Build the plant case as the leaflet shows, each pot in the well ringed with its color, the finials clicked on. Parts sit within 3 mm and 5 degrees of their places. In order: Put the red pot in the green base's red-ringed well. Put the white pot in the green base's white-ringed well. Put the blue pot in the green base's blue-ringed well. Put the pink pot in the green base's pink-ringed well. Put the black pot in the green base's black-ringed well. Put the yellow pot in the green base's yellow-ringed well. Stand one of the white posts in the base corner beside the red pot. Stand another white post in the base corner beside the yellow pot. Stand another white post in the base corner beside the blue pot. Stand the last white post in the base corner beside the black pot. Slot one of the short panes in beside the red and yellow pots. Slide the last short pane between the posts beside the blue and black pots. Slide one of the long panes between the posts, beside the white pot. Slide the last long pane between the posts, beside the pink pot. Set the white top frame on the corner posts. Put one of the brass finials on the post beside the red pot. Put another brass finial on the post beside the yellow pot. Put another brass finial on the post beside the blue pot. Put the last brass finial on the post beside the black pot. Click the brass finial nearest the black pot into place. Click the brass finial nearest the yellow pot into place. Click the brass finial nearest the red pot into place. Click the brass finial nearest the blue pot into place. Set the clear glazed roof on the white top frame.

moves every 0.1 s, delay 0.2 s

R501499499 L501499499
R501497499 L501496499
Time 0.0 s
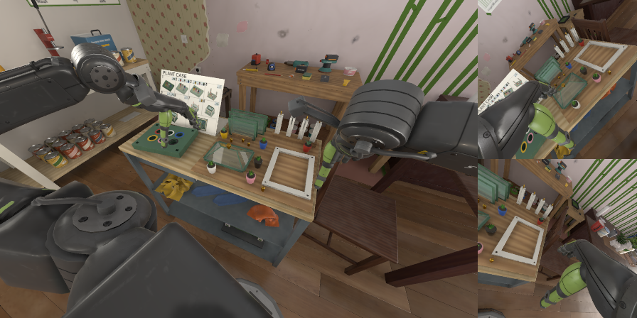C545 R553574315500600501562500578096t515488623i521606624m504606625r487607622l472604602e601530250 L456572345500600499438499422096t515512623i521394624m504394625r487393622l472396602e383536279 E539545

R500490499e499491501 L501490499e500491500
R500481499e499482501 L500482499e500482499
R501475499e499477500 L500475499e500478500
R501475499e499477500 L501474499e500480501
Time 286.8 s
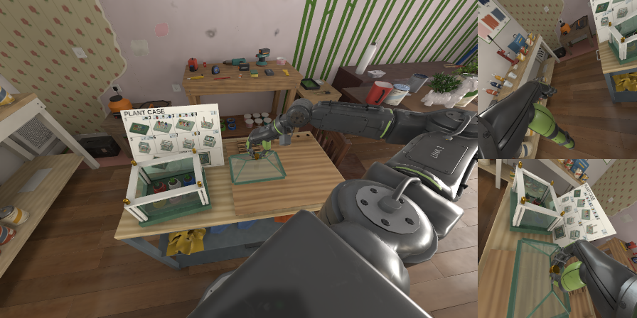C548 R515608355501600500407501536013t515534624i523562625m506562625r490542557l478541552e603553313 L376572213501600500563499422096t515512623i521394624m504394625r487393622l472396602e424535127 E461548

R454471492500498500500
R451477491500498500500
R449481490500498500500
R448487490500498500500e456491530
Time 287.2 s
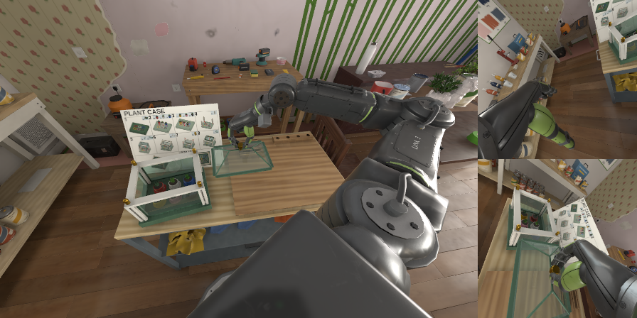C548 R498592352501600500406501533013t515534624i523562625m506562625r490543556l478542551e593552326 L376572213501600500563499422096t515512623i521394624m504394625r487393622l472396602e424535127 E461548

R447490489500497501500
R448494489
R448497489500498501500
R447500490500497501500
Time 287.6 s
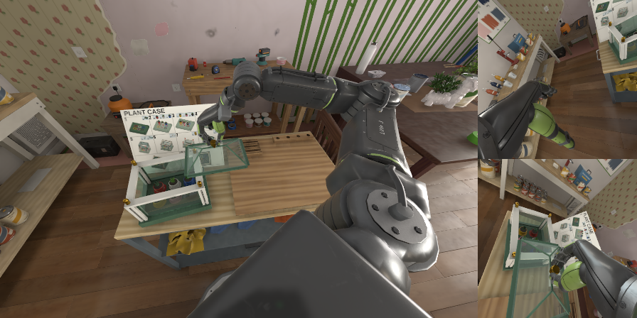C548 R475586347501600500404501530013t515534624i523562625m506562625r489543556l478542551e573549339 L376572213501600500563499422096t515512623i521394624m504394625r487393622l472396602e425535127 E461548

R448503490e448496511
R451505490501498500500e451496507
R456506491501498501500e454498503
R463507492500498501500
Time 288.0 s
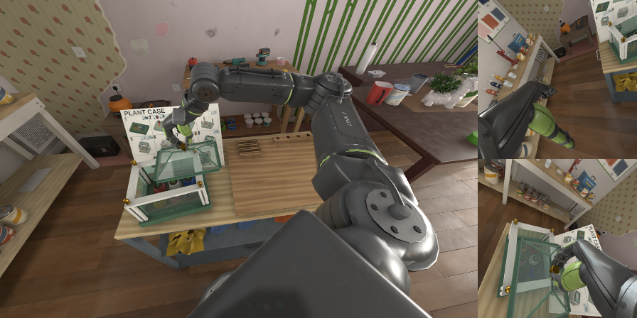C548 R451587343501600499404501526013t515534624i523562625m506562625r489543556l478542551e550547346 L376572213501600500563499422096t515512623i521394624m504394625r487393622l472396602e425535127 E461548

R472506493
R481503496
R489502498
R496501499
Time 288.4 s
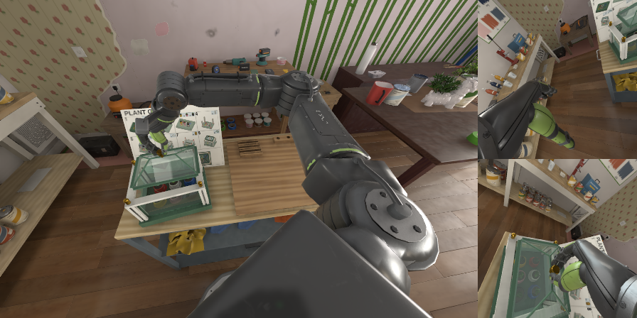C548 R434590339501600500403501524013t515534624i523562625m506562625r489543556l478542551e533547347 L376572213501600500563499422096t515512623i521394624m504394625r487393622l472396602e425535127 E461548

R500499499500499501500
hold
hold
hold
